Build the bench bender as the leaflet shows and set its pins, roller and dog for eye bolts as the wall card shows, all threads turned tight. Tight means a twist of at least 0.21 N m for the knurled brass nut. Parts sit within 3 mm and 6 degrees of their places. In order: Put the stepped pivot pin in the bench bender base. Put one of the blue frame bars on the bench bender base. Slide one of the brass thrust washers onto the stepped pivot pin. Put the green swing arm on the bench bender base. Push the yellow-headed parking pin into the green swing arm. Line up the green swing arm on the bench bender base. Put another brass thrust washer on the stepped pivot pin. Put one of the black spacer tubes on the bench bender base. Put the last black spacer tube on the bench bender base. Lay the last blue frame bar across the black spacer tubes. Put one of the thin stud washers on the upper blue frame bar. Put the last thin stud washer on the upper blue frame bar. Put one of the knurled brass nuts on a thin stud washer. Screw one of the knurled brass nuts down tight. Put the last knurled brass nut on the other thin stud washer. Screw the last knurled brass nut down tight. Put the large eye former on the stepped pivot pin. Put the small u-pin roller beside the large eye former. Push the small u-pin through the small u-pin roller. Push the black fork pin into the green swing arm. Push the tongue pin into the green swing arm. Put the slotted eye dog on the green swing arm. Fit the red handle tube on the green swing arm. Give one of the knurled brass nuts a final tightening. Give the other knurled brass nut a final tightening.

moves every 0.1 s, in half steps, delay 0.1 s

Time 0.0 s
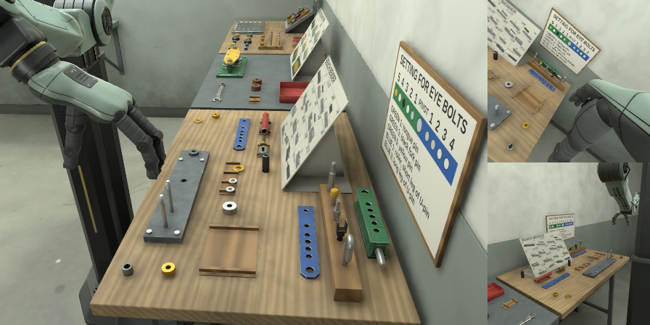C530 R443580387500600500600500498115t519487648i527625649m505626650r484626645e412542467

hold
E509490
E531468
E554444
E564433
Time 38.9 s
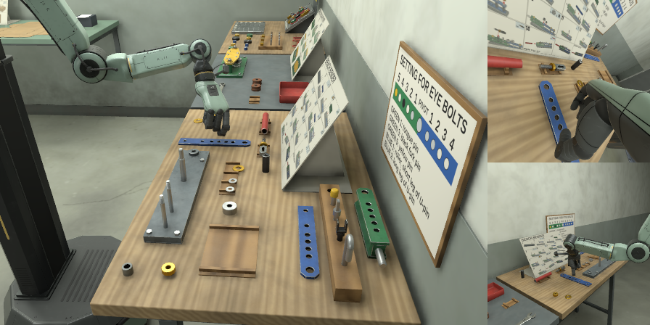C530 R470647551483598501543508410030t522522629i522590630m508553589r486548580e379590559

R500498498494536501500
R500498500495536503500
R502498500495536503500
R500498500494536501500
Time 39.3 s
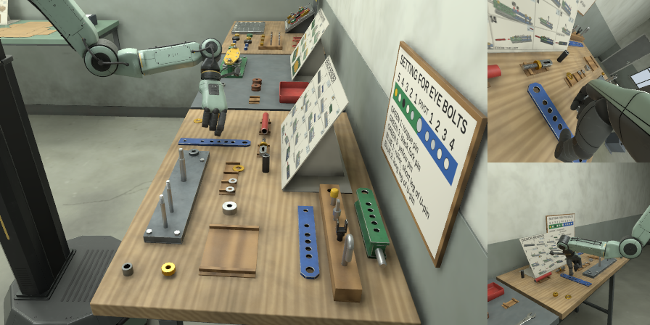C530 R470646551482598501515504401030t522522629i522590630m508553589r486548580e387585561

R500498500494534501500
R500502500494528501500
R500506500496522501500
R500514500498512502500
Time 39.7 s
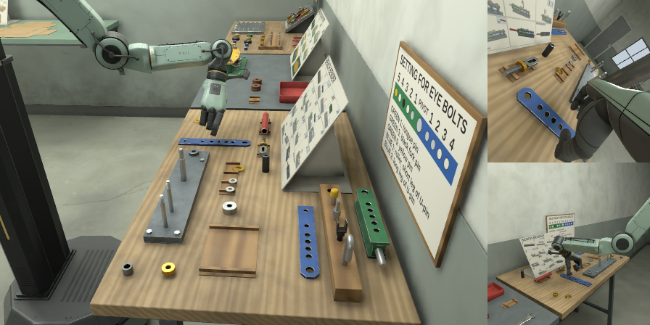C530 R470647551482598501493500400030t522522629i522590630m508553589r486548580e395580563

R500520500500504502500
R500514500
hold
hold
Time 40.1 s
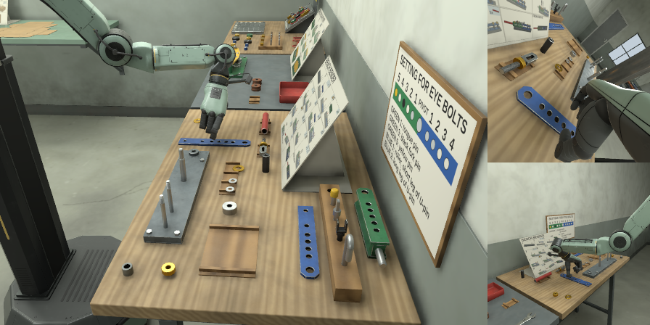C530 R470650551481598502491500400030t522522629i522590630m508553589r486548580e396579563

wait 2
R500516500
R498530500
R498532498500500498500
R498526498
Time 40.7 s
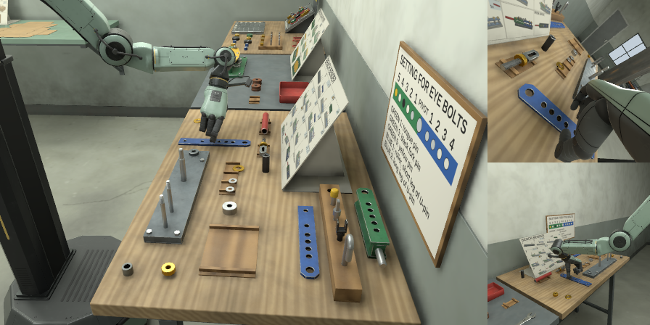C530 R470653551481598502491500400030t522522629i522590630m508553589r486548580e397579563

R498520500
R500514502
R500508500
hold
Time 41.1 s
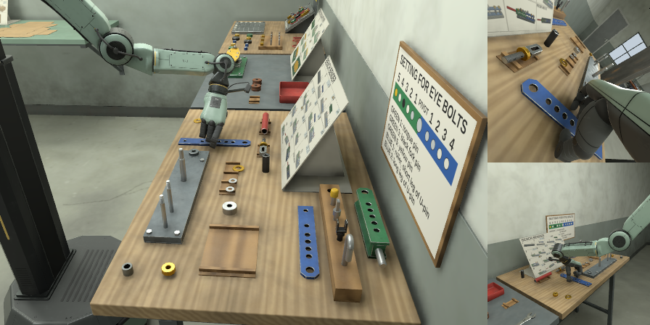C530 R469658551482598502491500400030t522522629i522590630m508553589r486548580e397578563

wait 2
R500502500
R500504500t500502500i500498500
Rt500505500i500495500
hold
Rt500505500i500496500
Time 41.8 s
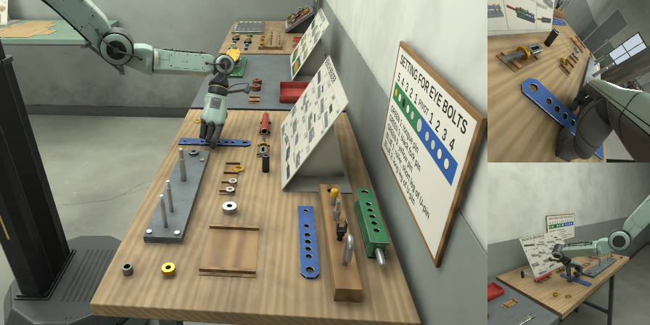C530 R469658551482598502491500400024t522526629i522586630m508553589r486548580e397578563

Rt500499500i500496501
Ri500496501
R500502500i500496501
Ri500495500
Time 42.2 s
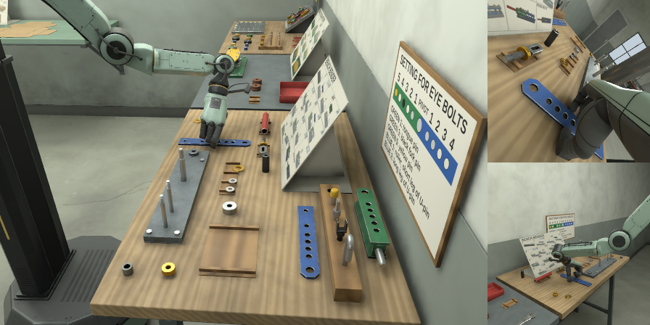C530 R469658551482598501491500400023t522526629i523583630m508553589r486548580e397578563

Rt500503499i500497499
Rt501512497i502490496m500500497r500501497
R500504502t502520494i503483492m500500496r500500496
Rt502522493i504480491
Rt502523492i504478490m500500496r500500497
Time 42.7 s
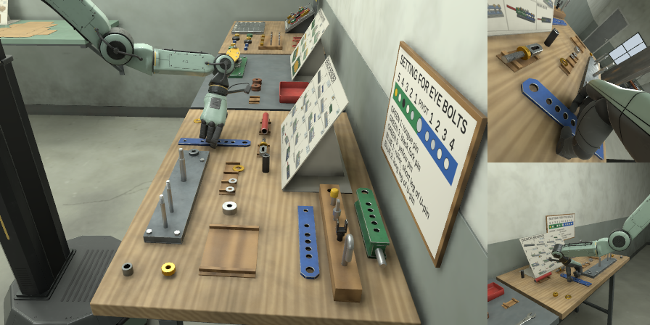C530 R469658551482598502491500400020t522528628i523581630m508553586r486549576e397578563

R500506500m500500496r500500497
Rm500500496r500500497
Rm500500496r500501497
Rm500500496r500501497
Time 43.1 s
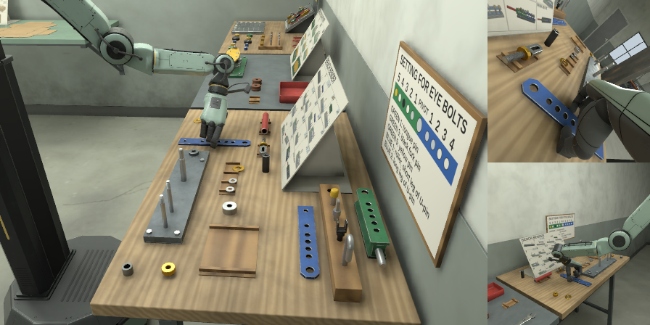C530 R470658551482598502491500400020t522528629i523582630m508553582r487548573e397578563

hold
Rm500500497r500501497
R500504500
R500498500m500501498r500501498
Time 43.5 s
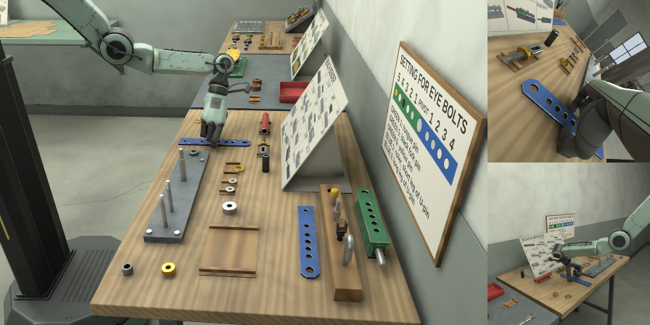C530 R470658551482598502491500400020t522528629i523582631m508553577r486550569e397578563

R500488500
R500476500t502521492i504479490r500502499
R500466500t502522490i504479489r500501499
R498470500t502523489i504478488
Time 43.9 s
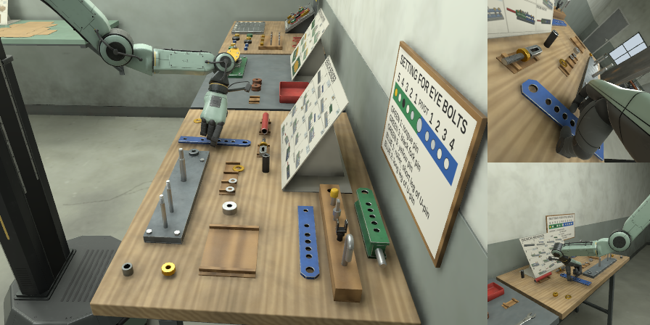C530 R470655551482598502491500400020t522528630i523581631m508554576r486552568e396580563

R500478500i504478489
hold
R502490500
hold
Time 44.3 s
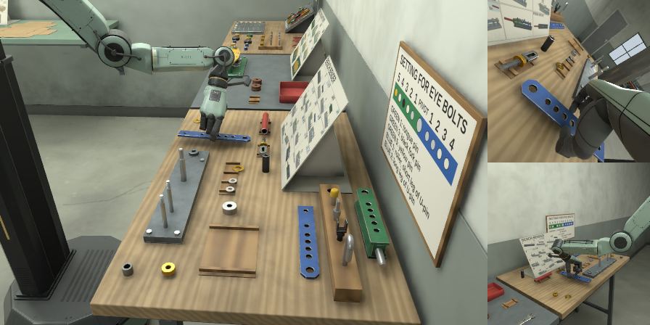C530 R470652551482598502491500400020t523528630i523581631m508554576r486552567e396580563

hold
hold
hold
R498488482500490500500
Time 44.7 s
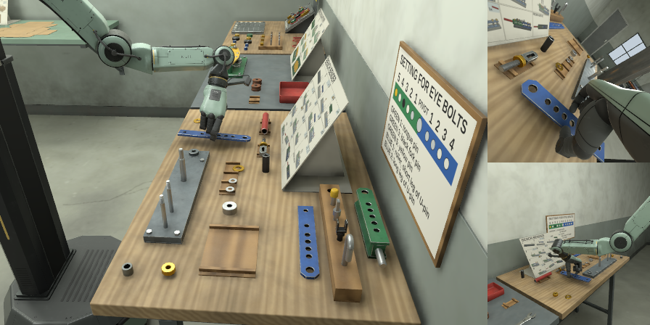C530 R469651551482598502491500400020t523528630i523581631m508554576r486552567e396580563

R494476463502480500500
R486464448502474500500
R483458436502468500500
R484456432502464500500
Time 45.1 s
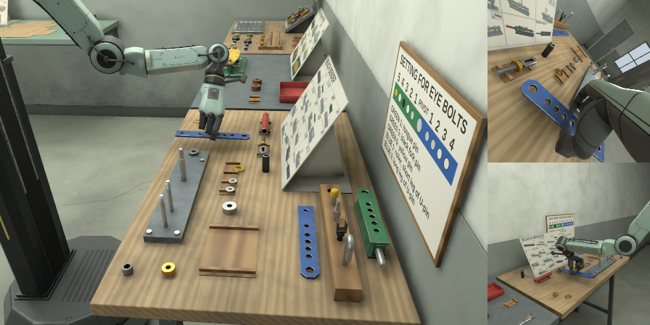C530 R468647544482598500504501400020t523528630i523580631m508554576r486552567e388585559

R486454429502464500500
R486454429502464500500
R486454429500464500500
R484454430500464500500
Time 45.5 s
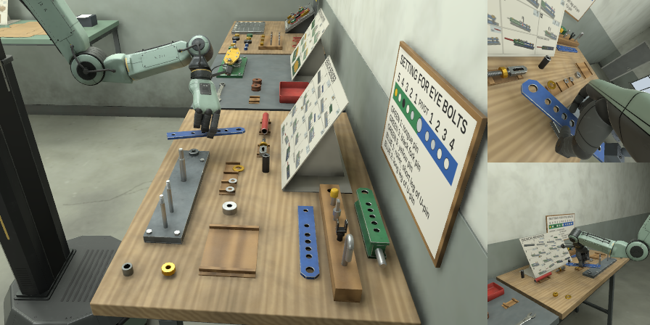C530 R465637528482598498532503405020t524528630i523580631m508554576r486552567e376591552

R484454430502462500500
R484456428502462500500
R486460427502464498500t499523489
R486472429502464500500
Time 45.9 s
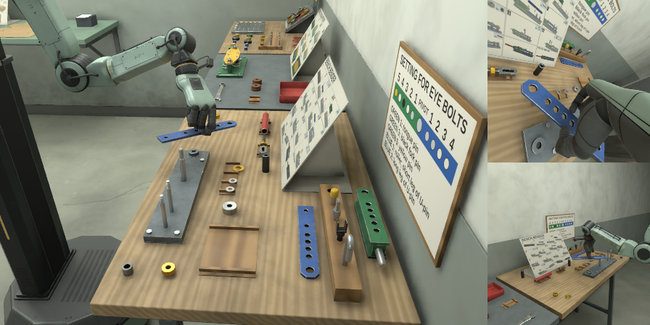C530 R462628512484599494558505418020t524528630i523580631m508554576r486552567e368594547

R484482430500464500500
R484488430500464500500
R484492430500464502500
R486492427500464502500
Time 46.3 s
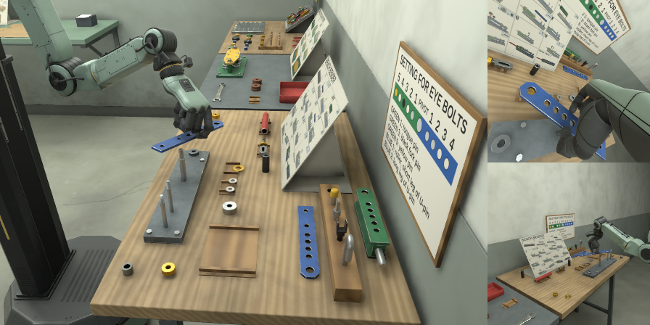C530 R458624493486599491580506441020t522528630i523581631m508554576r486552567e363595540

R486492427502464502500
R484492430502464500500
R484494430502462500500
R484492430500464502500
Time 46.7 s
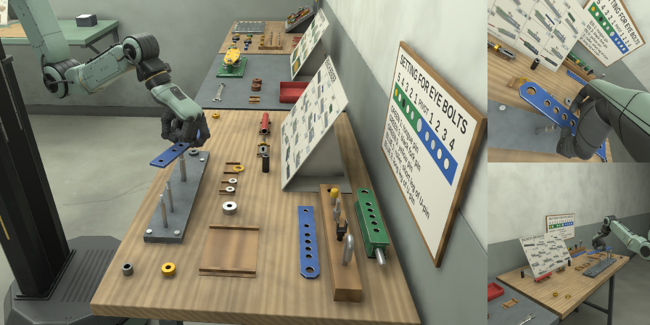C530 R455623479488599489592507462020t521528630i523581631m508554576r486552567e364594534

R484492432500466502500
R487494443500470500500
R490498455500476500500
R494506473500486500500
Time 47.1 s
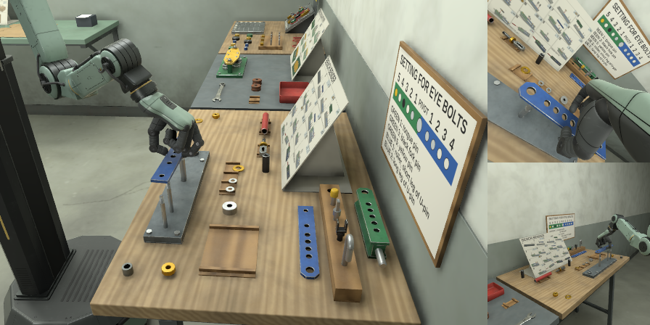C530 R452623463491599487599508491020t521528630i523581631m508554576r486552567e367590523

R498512490500494500500
R498510498
hold
hold
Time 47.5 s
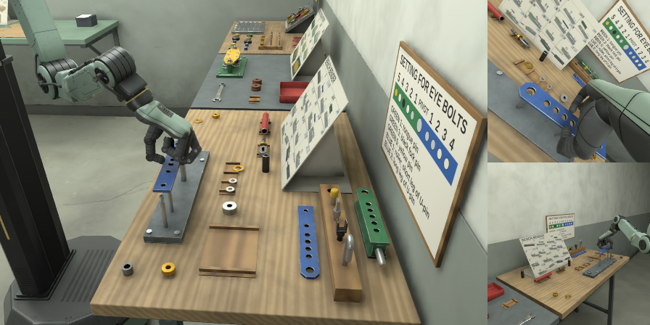C530 R451625460491599487600508495020t521528630i523581631m508554576r486552567e367590522

hold
hold
hold
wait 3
R498500502502504500500
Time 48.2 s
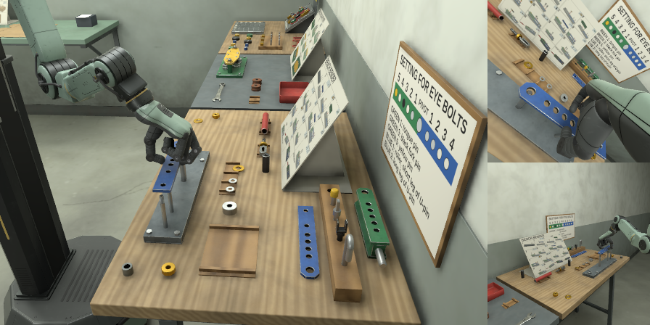C530 R451625460491599487600508495020t521528630i523581631m508554576r486552567e367590522

R497504503503508497500
R497506503503508495500
R498504500502506498500
R498504500t502523488
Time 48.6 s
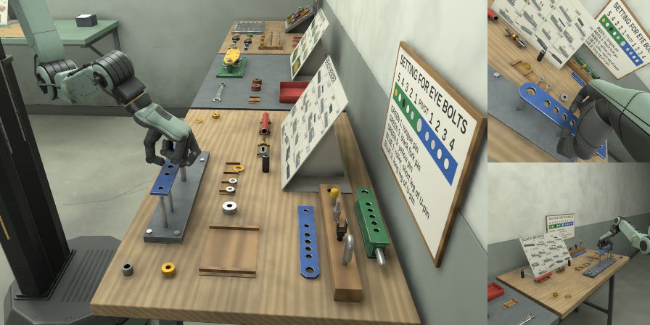C530 R451627461493599490599506490020t521528630i523581631m508554576r486552567e366591523

R500506500
R500508502
R500508502
R498508500
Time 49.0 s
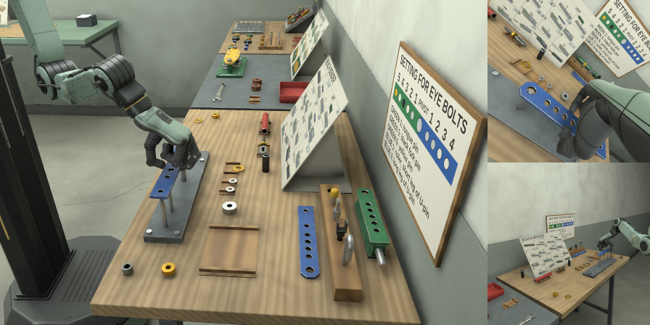C530 R451629461492599490599507490020t521529630i523581632m508554576r486552567e365591523

R498506500
R500504500
R500504502
R500502502
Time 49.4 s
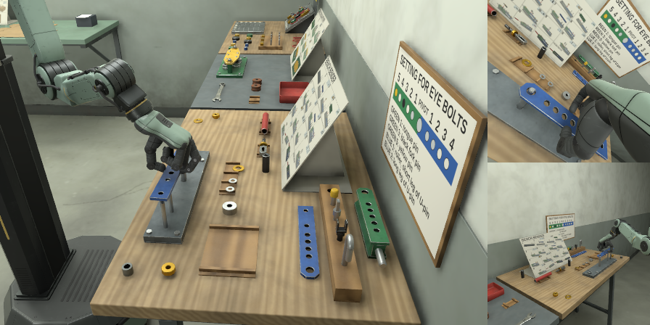C530 R451632461492599490599507490020t522529630i523581632m508554576r486552567e365591524

R498500500
hold
hold
hold
R500516502
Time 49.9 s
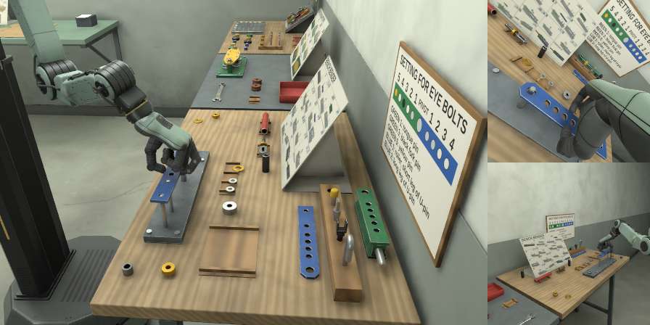C530 R451632461492599490599507490020t521529630i523581632m508554576r486552567e365591524

R500538502
R498548502
R498550502
R498550502
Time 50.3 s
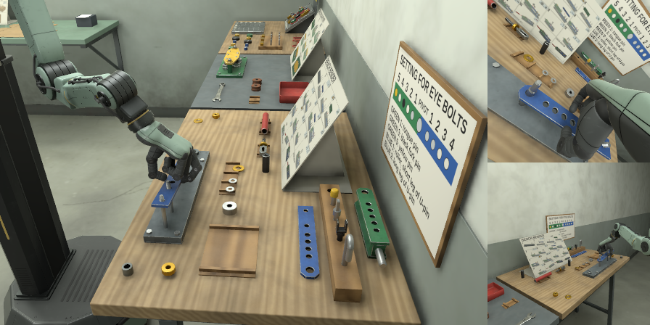C530 R450641461492599490599507490020t521529630i523581632m508554576r486552567e364592525

R498554502
R498552502t503522490
R500542502t502517494i503482491
R500522502t501506498i501494497
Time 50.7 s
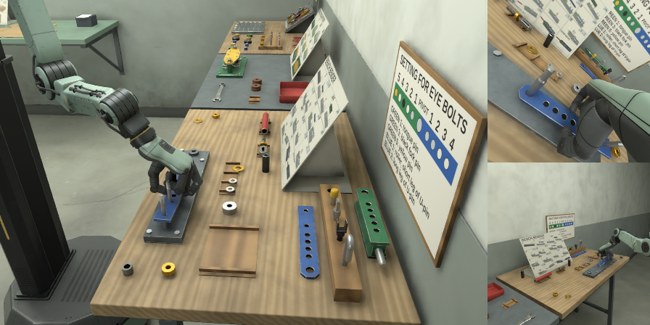C530 R450651461492599490599507490020t521529630i523581632m508554576r486552567e363592525

Rt500500499i500501500
Rt500499499
Ri500502500
Rt500498500
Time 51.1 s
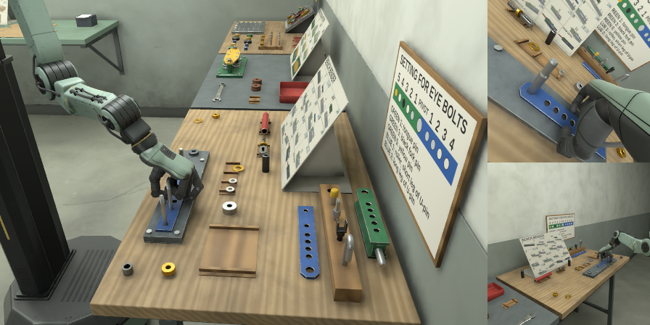C530 R451652461493599490599506490021t522528629i523582632m508554576r486552567e363592525

Rt500497500i500503500
Rt499494501i499507500m500499504r500499503
Rt500496499i499506499m500500507r500499506
Rt500499499m500500507r500499506
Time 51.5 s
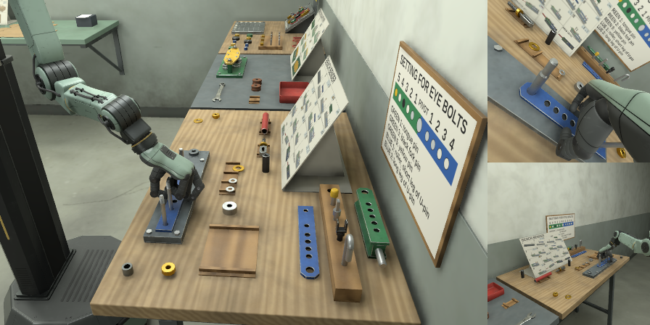C530 R451652461492599490599507490026t521525630i522586632m508554577r486551568e363592525

Rt501501499i500500499m500500507r500499507
Rm500499506r500499506
Rm500499505r500498505
Rr500500502
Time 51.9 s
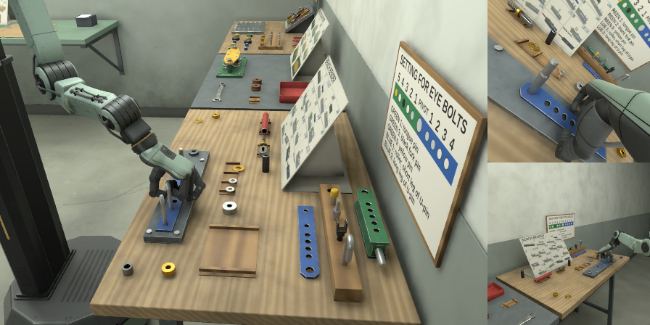C530 R451652461492599490599507490028t522523629i522589630m508553586r487550576e363592525

Rm500500502r500499502
R500496500r500499502
R500474498
R500450498
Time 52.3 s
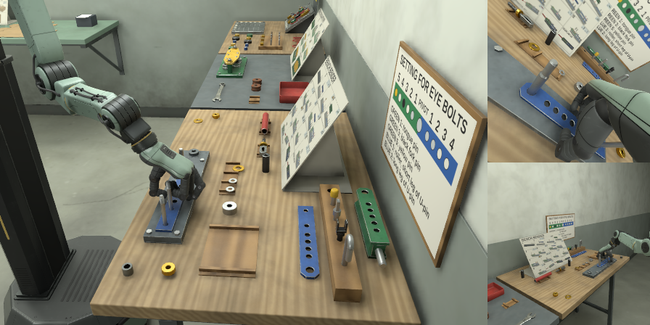C530 R451650461492599490599506490028t522524629i522589630m508552590r487548580e363592525

R500430500
R500416502
R500408508502502500500r500501500
R499414523504504499500
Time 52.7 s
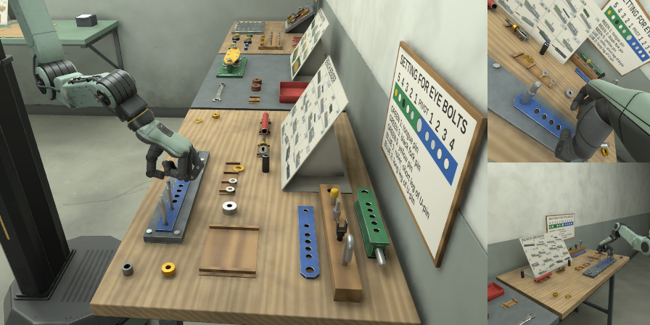C530 R450635461493599489599506489028t522524629i522589630m508552590r487548581e364592525

R500450555506510499500r500501499
R500488588509516496500
R498508607511520493500
R498512609511520493500
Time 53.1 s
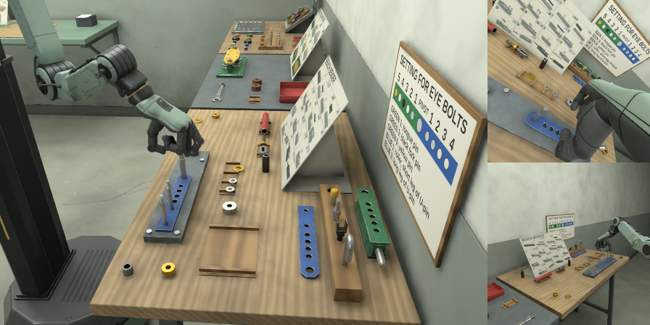C530 R451626479496600496598503478028t522524629i522589630m508552590r487549580e358595534

R497514605509518494500
R499514603509518494500
R499514603511518493500
R497514603510518491500
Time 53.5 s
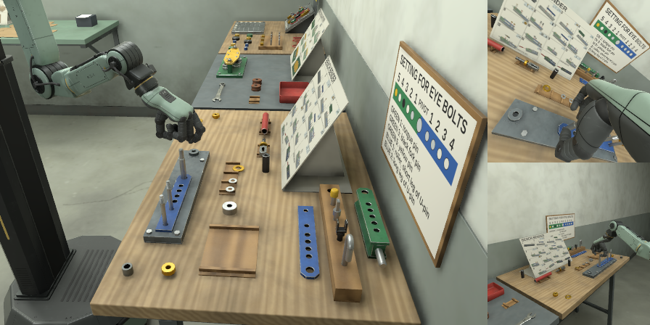C530 R451629500500600502594501466028t522524629i522589630m508552590r487549580e350598543

R497514605510518491500
R497514605511520493500
R499514603511520493500
R499514603511518493500
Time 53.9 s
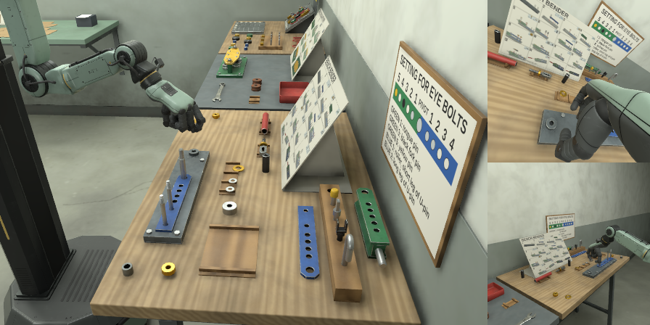C530 R450632527508599509587498450028t522524629i522589630m508552590r487549580e336599551

R497514603511518493500
R497514605510518491500
R499512605510518491500
R497514605511518493500
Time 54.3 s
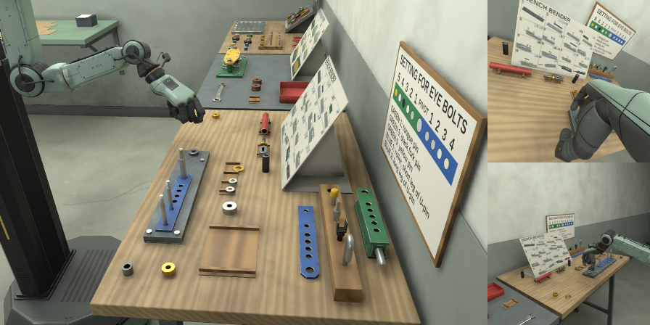C530 R450635550515598514579497438028t522524629i522589630m508552590r487549580e331598550

R497514603511520493500
R499514603511520493500
R499514605513518493500
R499514605513518493500
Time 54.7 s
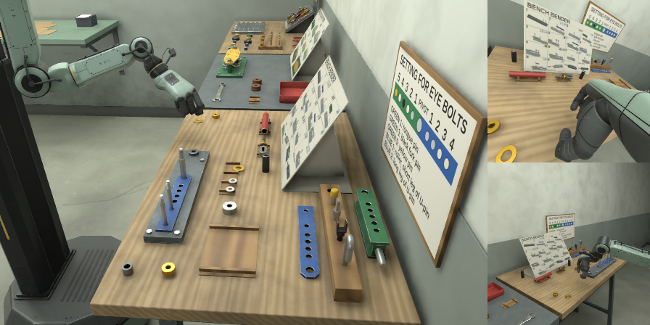C530 R450638571522596517569497428028t522524629i522589630m508552590r487549580e333598549

R498514601511518495500
R499518595509516496500
R499534568507512496500
R499544539506506499500
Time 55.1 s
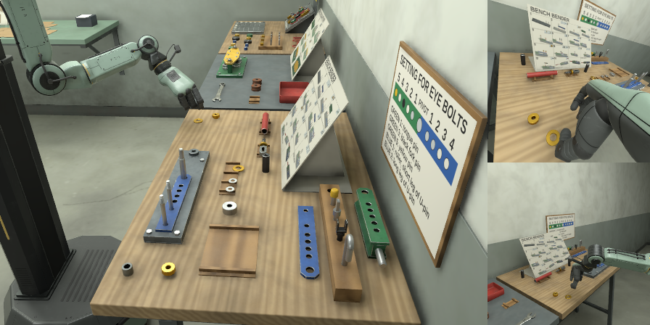C530 R450642593530593520559499419028t522524629i522589630m508552590r487549580e341598553

R500538516504502499500
R499528504
hold
R500504498
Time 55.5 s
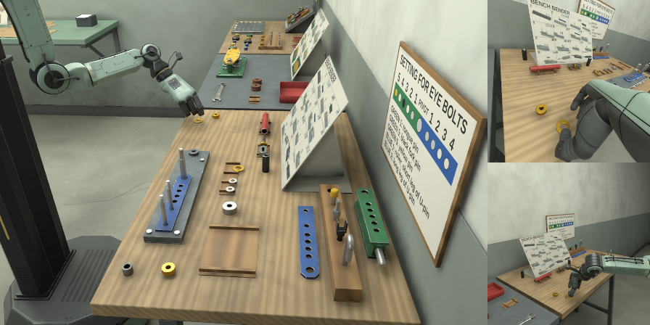C530 R450650596531593522557500418028t522524629i522589630m508552590r487549580e343598555

hold
R500500500
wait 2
R505516503
R510530506
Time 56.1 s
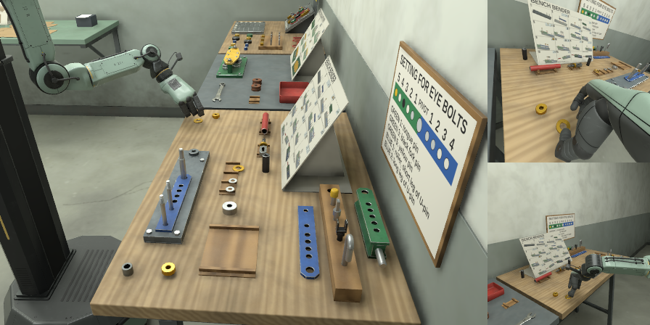C530 R450650596531593522557500418028t522524629i522589630m508552590r487549580e343598554

R510530506
R507526505
R502520502
R500516500
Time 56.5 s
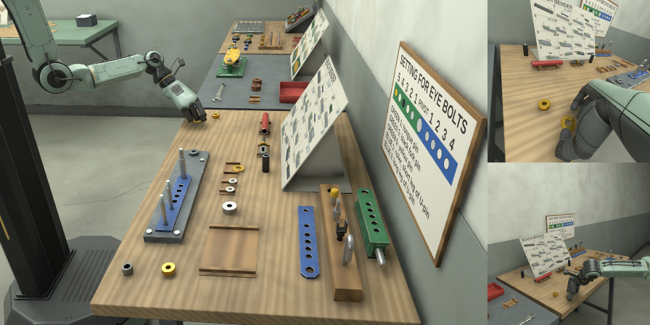C530 R452657598531593522557500418028t522524629i522589630m508552590r487549580e345598556

hold
hold
R500500500
hold
